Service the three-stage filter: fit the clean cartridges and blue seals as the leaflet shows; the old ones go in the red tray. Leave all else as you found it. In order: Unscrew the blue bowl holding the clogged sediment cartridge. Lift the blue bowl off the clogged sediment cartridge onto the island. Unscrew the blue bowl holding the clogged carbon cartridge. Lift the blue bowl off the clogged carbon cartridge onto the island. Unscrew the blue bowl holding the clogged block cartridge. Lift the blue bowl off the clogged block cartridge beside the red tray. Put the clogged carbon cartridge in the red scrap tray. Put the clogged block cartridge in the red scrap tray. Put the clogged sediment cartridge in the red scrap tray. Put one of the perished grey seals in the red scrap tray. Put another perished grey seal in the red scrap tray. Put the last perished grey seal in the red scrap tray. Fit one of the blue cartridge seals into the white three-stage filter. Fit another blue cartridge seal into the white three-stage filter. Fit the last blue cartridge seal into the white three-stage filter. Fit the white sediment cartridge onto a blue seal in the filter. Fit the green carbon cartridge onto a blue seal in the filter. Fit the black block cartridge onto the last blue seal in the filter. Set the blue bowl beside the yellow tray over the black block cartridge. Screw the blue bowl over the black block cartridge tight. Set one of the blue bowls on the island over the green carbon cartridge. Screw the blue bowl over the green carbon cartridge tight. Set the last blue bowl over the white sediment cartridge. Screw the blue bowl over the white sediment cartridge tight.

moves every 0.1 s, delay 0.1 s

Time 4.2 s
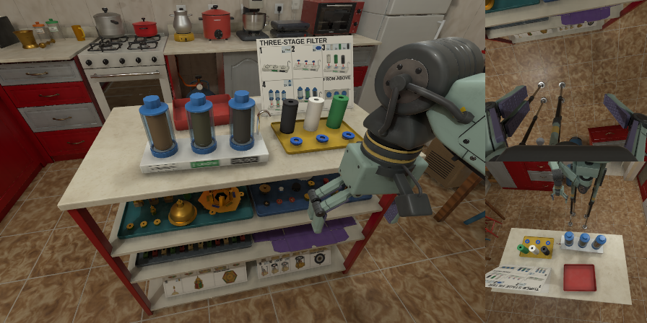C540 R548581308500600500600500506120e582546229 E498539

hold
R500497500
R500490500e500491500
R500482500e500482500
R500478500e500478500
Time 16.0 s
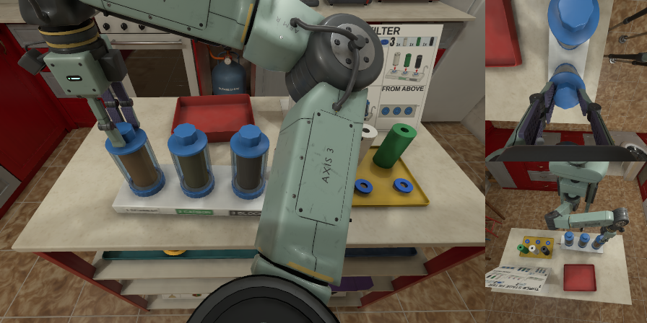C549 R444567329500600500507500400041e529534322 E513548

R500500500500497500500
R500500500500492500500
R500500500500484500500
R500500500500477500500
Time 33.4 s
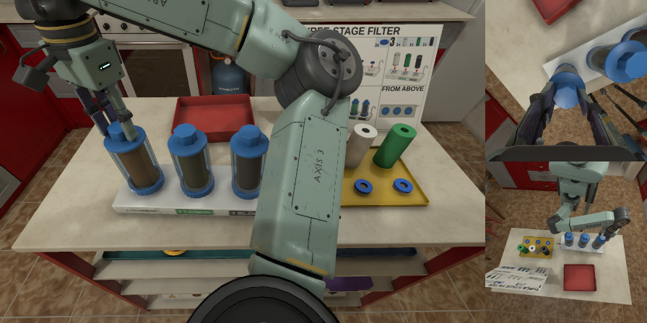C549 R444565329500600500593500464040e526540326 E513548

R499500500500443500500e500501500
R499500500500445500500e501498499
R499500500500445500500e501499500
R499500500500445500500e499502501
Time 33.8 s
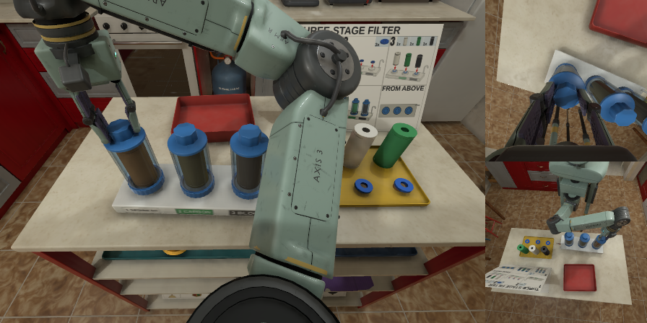C549 R444565329500600500593500536040e526540326 E513548

R499500500500449500500
R499500500500458500500
R499500500500471500500
R500500500500487500500
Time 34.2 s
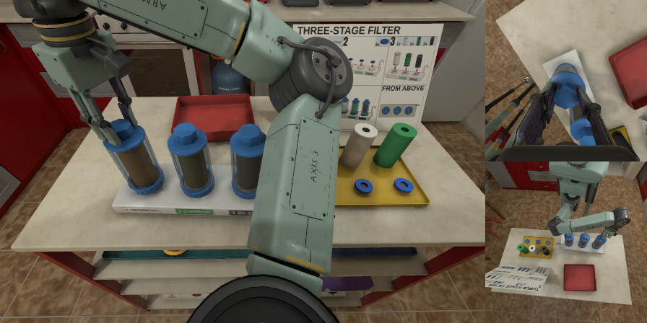C549 R443564329500600500536500593040e524544328 E513548

hold
hold
R499500500500500500510
hold
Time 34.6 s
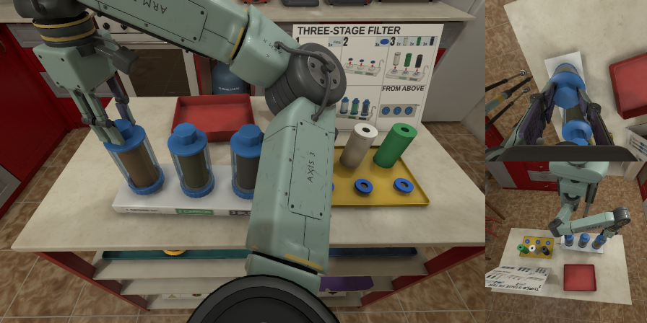C549 R444565329500600500525500597040e524545329 E513548

hold
hold
R501500500500504500500
R501500500500522500500
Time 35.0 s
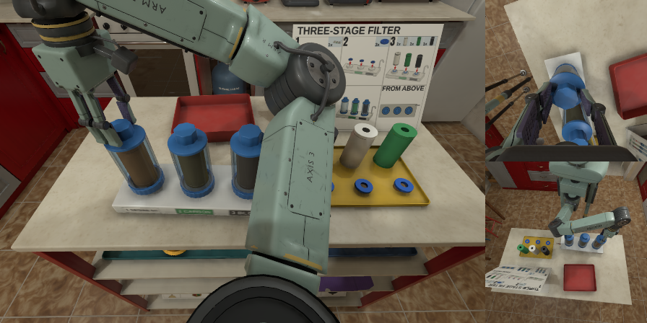C549 R443565329500600500525500597050e523545329 E513548

R500500500500541500500e510480489
R500500500500551500500
R500500500500552500500
R500500500500552501500
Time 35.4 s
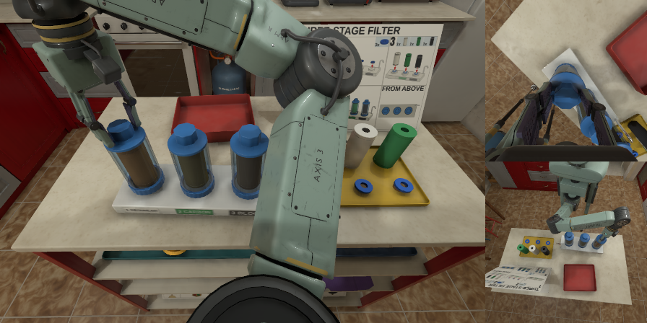C549 R443565329501600500569499572050e526538325 E513548

R500499500500552501500e506484489
R500499500500552500500e502493495
R500500500500553500500e500499499
R500501500500553500500e500501501
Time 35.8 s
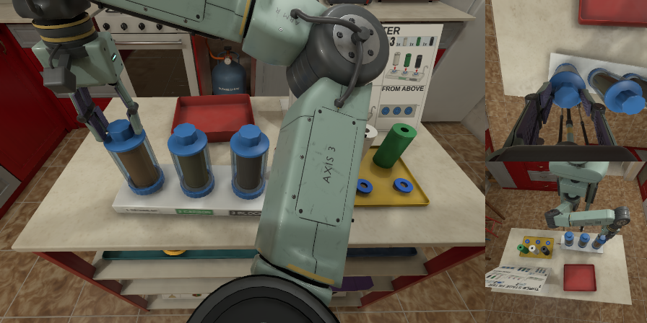C549 R443565329500600500600500504050e529532321 E513548

R500500500500553501500e502497498
R500500500500553500500e501499499
R500500500500553500500e499502501
R500500500500553500500e500500500
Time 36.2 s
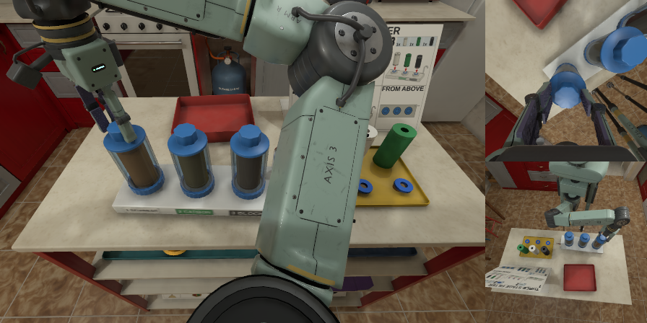C549 R443565329500600500573500432050e529531320 E513548

R500500500500553500500e501500500
R500500500500553500500e500502502
R500500500500553501500e501499499
R500500500500552500500e501500499
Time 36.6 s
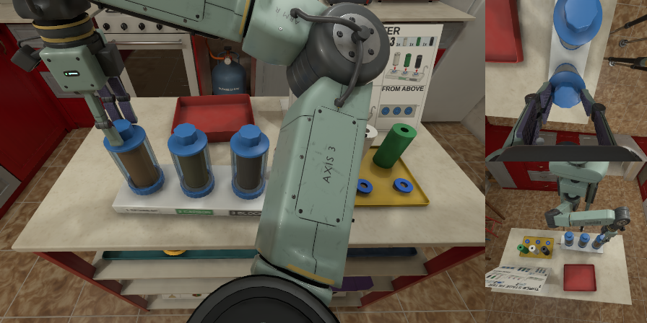C549 R443565329501600500513500401050e529532321 E513548

R500500500500552500500e499503502
R499500500500553500500e500499500
R500500500500553500500e501499499
R500500500500552500500e500502501
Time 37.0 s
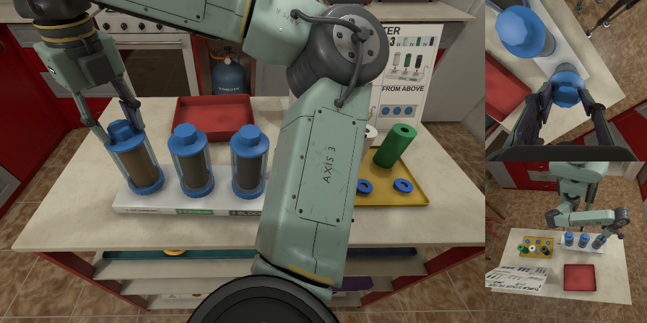C549 R443565329500600500431500427050e529531320 E513548

R500500500500553500500e501500499
R500500500500552500500e501500500
R500500500500553500500e500502502
R500500500500553500500e501499499
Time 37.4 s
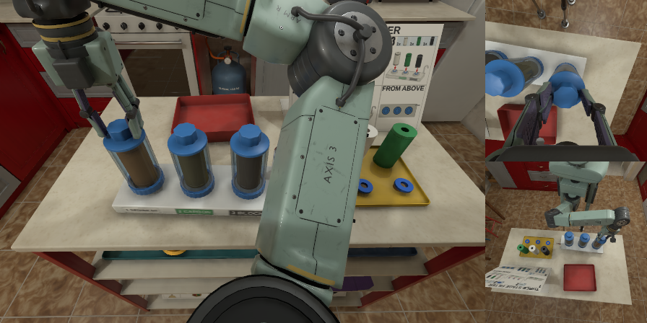C549 R443565329500600500400500495050e529531320 E513548

R500500500500552500500e501499499
R500499500500553500500e501498498
R500500500500550500500e500499500
R500500500500530500500
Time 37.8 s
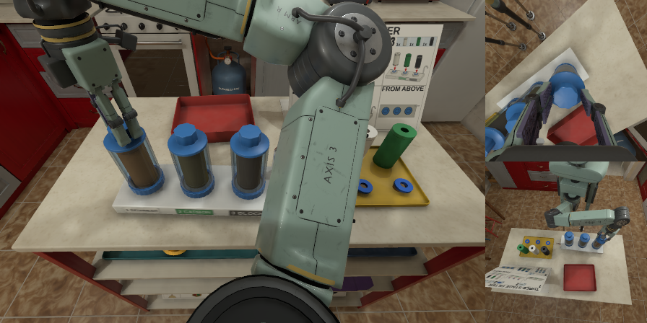C549 R443565329500600500427500568050e529531320 E513548

R500500500500512500500
hold
hold
R500500500500499500480
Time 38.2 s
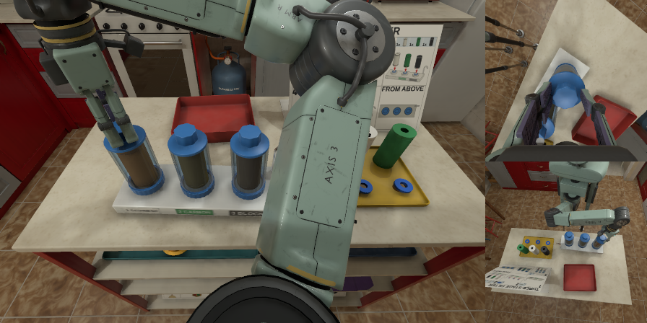C549 R443565329500600500448500585050e529530320 E513548

hold
hold
hold
hold
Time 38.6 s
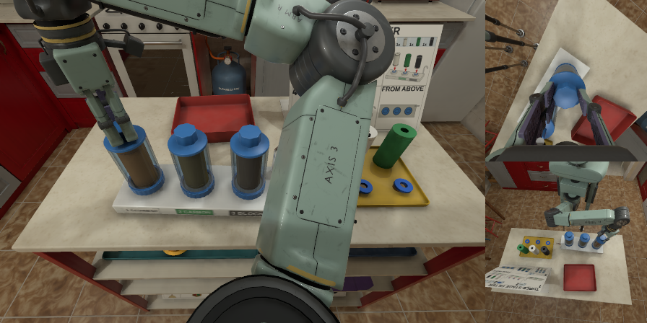C549 R443565329500600500447500585041e529530320 E513548

hold
hold
hold
R500500500500498500500
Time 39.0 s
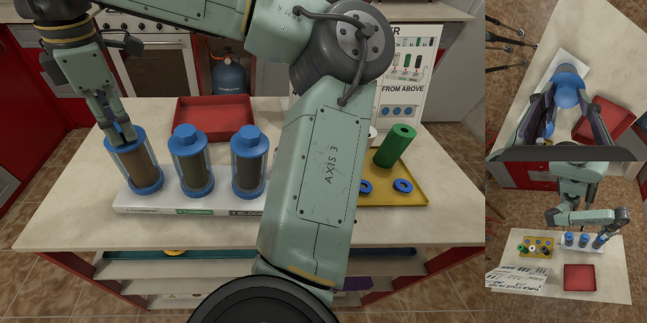C549 R443565329500600500447500585040e529530320 E513548

R500500500500486500500
R500500500500472500500e496516511
R500500500500459500500
R500500500500449500500
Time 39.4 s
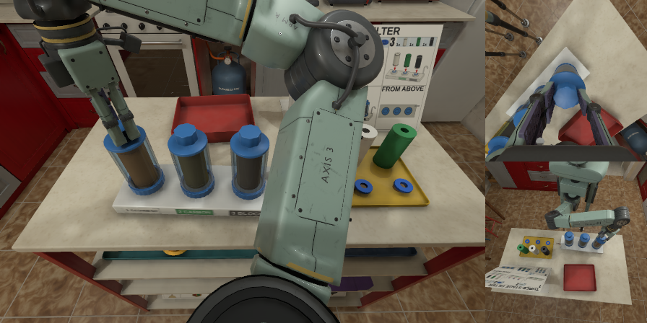C549 R444565328500600500425500567040e529533322 E513548

R500500500500446500500e495513508
R499500501500445500500e497508504
R499500501500444500500e498503502
R499500501500445500500e500500500
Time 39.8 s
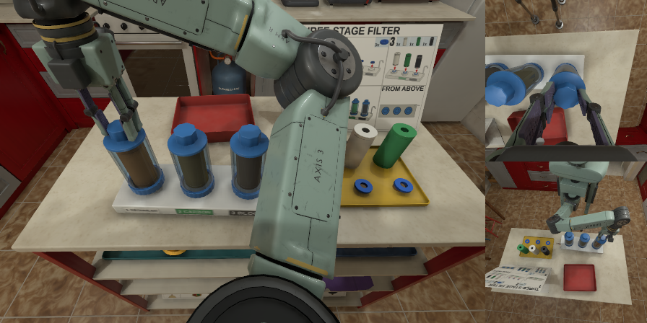C549 R443565329500600500400500492040e526540326 E513548

R499500501500445500500e500500500
R499500501500444500500e500500500
R499500501500444500500e500499500
R499500501500445500500e500499499
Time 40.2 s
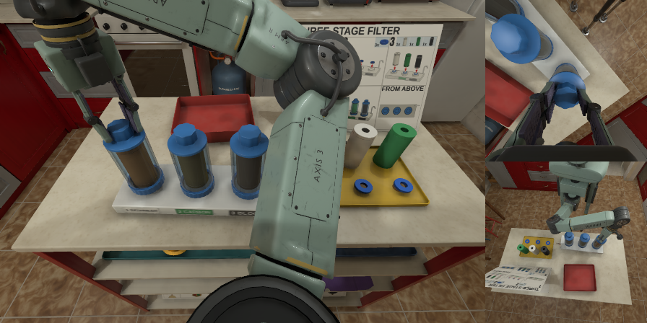C549 R444565328500600500438500421040e526540326 E513548

R499500501500445500500e499499499
R499500500500445500500e499499500
R499500500500445500500e498502502
R499500500500444500500e499500500
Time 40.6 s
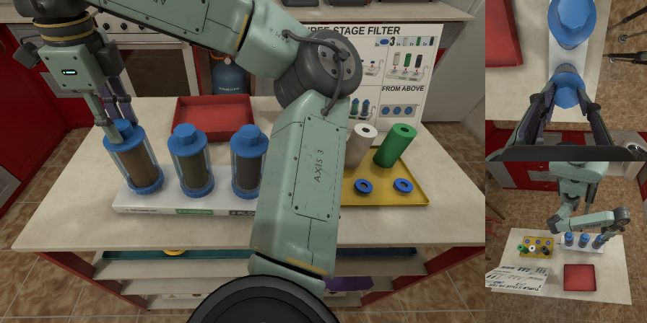C549 R444565328500600500515500401040e526540326 E513548

R499500500500444500500e500497498
R499500500500445500500e499500500
R499500500500445500500e498500501
R499500500500443500500e501497499
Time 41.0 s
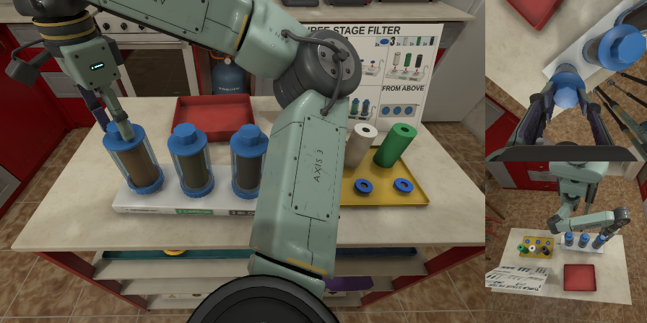C549 R444564329500600500583500444040e526540326 E513548

R499500500500444500500e500499500
R499500500500443500500e500500500
R499500500500445500500e501497498
R499500500500446500500e500500500
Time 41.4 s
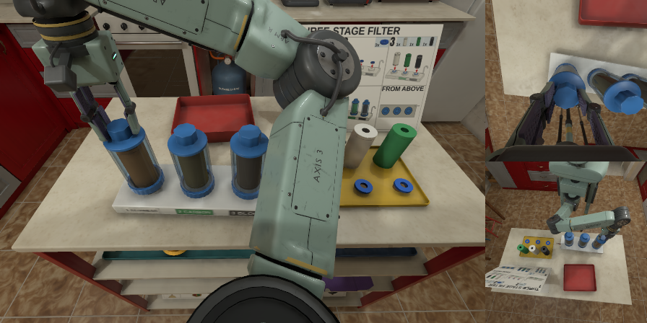C549 R444564329500600500597500524040e526540326 E513548

R499500500500454500500e500500500
R499500500500462500500e501499499
R499499500500472500500
R499498500500479500500
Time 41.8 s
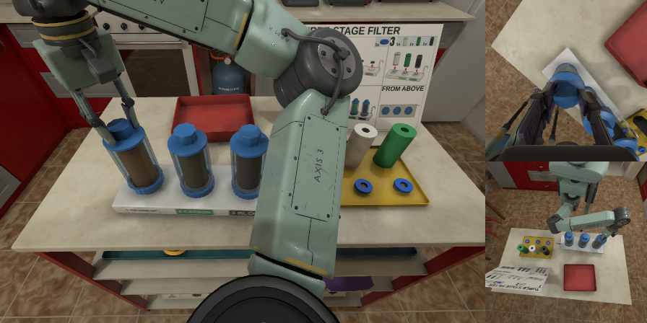C549 R443564329500600500564500577040e526539326 E513548

R500498500500488500500
hold
hold
hold
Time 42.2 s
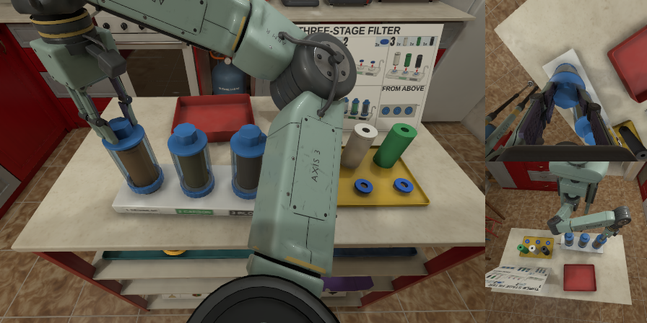C549 R443564329500600500551500586040e525541327 E513548

R500489500
R500477500
R500468499e494479491
R501463500501500501500e497471485
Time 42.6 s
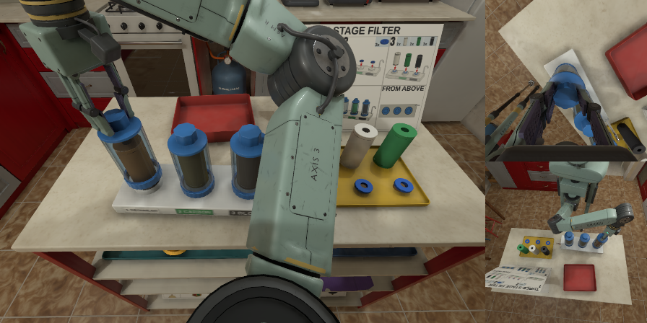C549 R443559329500600500552500586040e524539326 E513548

R506461499501500504500e507476484
R512462498501500508500e516488488
R518463497502500512500e523496490
R519465497502500513500e525499491
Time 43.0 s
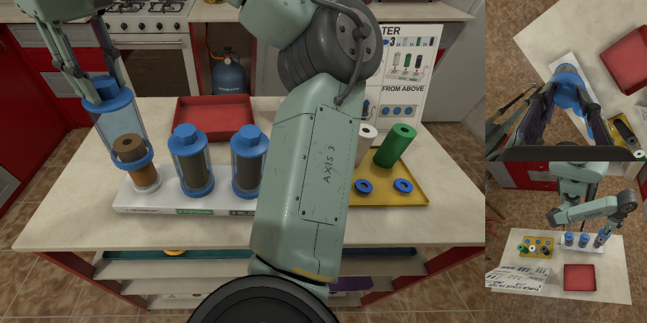C549 R446543328494600501552502586040e526530320 E513548

R514470497502502511500e518499493
R505474498501504509500e509496494
R487480501499509505500
R471486503497514502500
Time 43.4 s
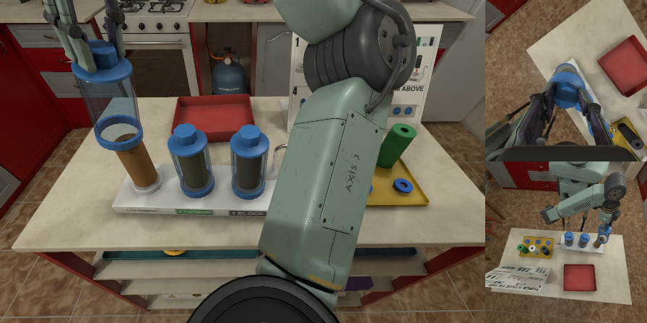C549 R451529327476597504554510583040e534529317 E513548

R462497504497516501500
R460508505497517500500e472493503
R460520506496516496500e464500509
R458530506496513492500e457504511
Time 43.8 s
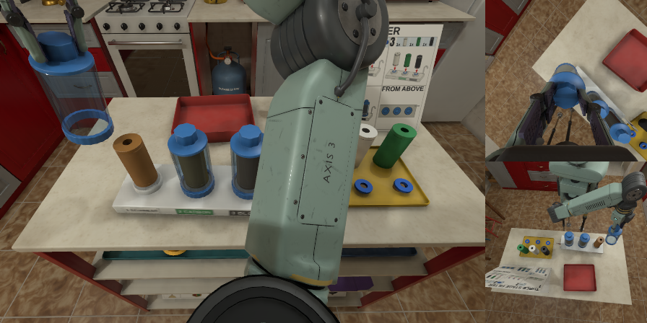C549 R435529329478597504573514567040e523523316 E513548

R458537506496510489500e452505509
R461540507497508487500e451506506
R468543506498508489500
R473548504499508493500
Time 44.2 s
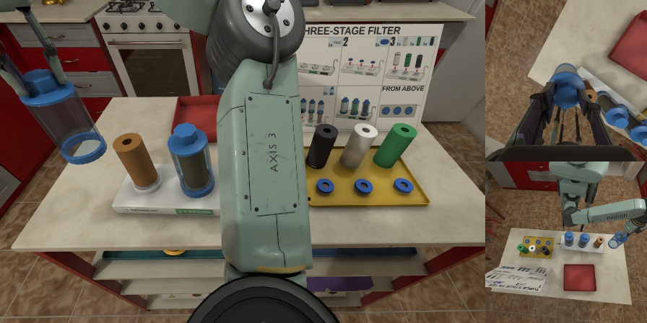C549 R419544331496600501583503556040e503524320 E513548

R480549503499507497500
R486547502500506499500
R492537501500504500500
R496524500
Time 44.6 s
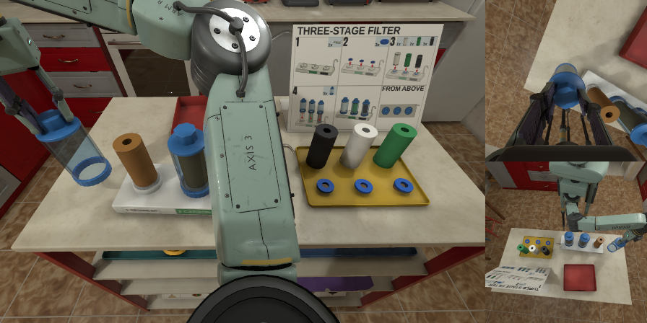C549 R410564332501600500588499547040e495531323 E513548

R499512500
hold
hold
hold
hold
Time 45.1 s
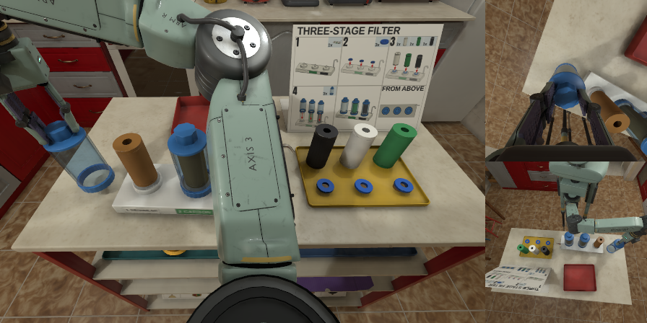C549 R410569333500600500589500546040e496534325 E513548

R500505500
R500511500
R500512500
R500509500
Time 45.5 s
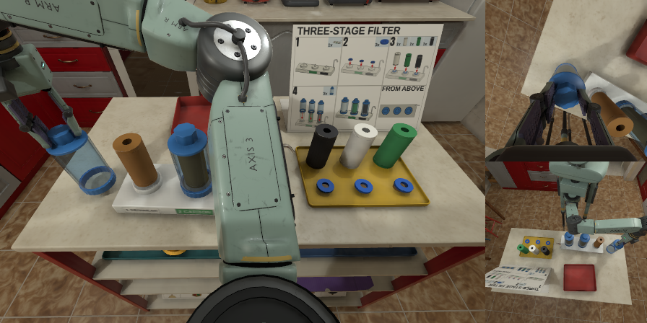C549 R410572333500600500589500546040e496535326 E513548

R500508500
R500507500
R501504500
R501501500
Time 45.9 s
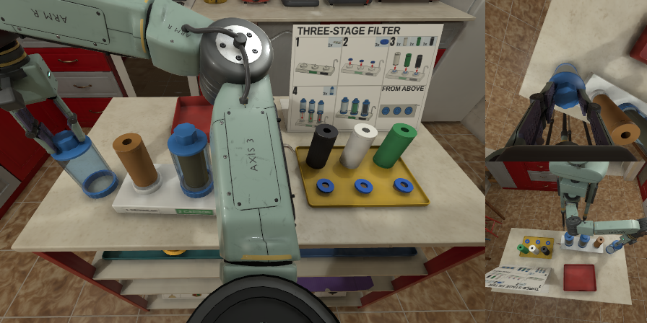C549 R410575333500600500589500546040e497537327 E513548

hold
hold
R500501500500500500516
hold
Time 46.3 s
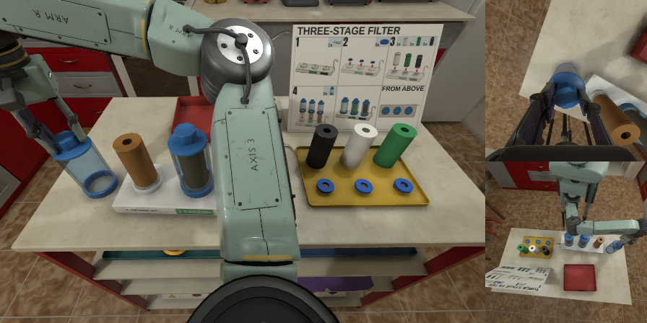C549 R410575333500600500589500546040e497537327 E513548

hold
hold
hold
hold
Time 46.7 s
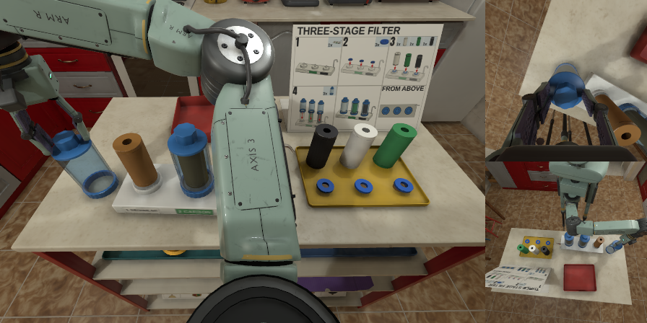C549 R410576333500600500589500546056e497537327 E513548

R500495500
R500485500
R504477499500502500500
R510474499500504500500
R521476499500508500500
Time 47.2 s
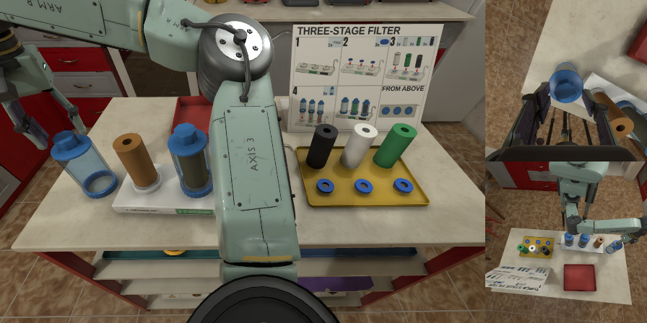C549 R410570332500600500589500545056e497535326 E513548

R533481498500514500500
R542485496500517500500e537497498
R545488496500518500500e539502499
R544490497499518500500e540499495
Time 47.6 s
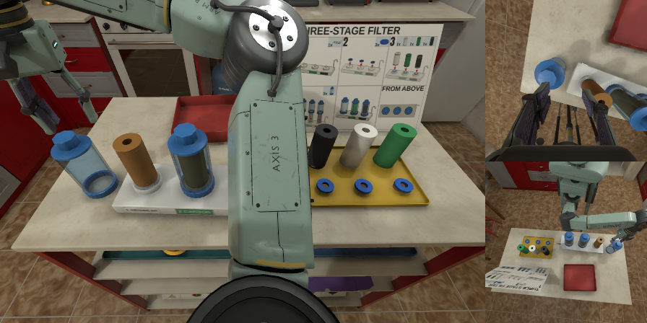C549 R421562332500600501595500532056e508531324 E513548

R545491497499518499500
R545492496499518499500
R545492496499518499500
R544492496499518499500
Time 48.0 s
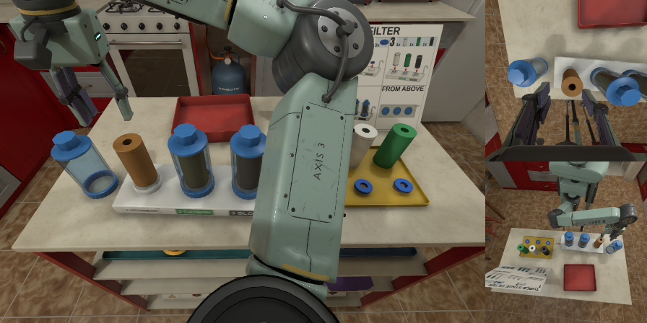C549 R442558330499600501600501502056e526530320 E513548

R544492496500518499500
R544493497500518500500
R542495497499517500500
R537500497499515499500
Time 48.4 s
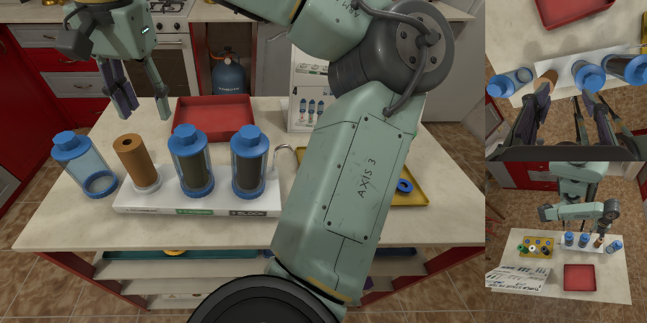C549 R461554329499600501597501476056e543529313 E513548

R528506498499511499500e523502484
R516510499499507499500
R507510499
R501507500
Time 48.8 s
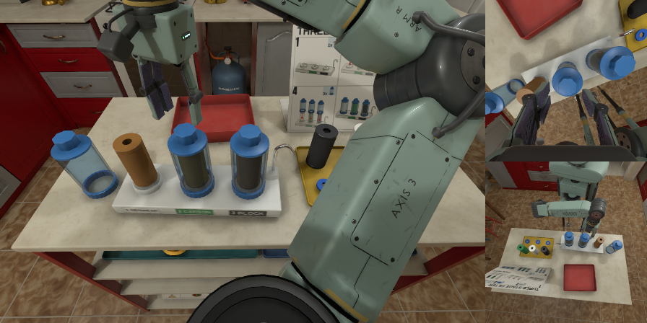C549 R473556328500600500591500460056e554530306 E513548

R500504500500500500500
hold
hold
hold
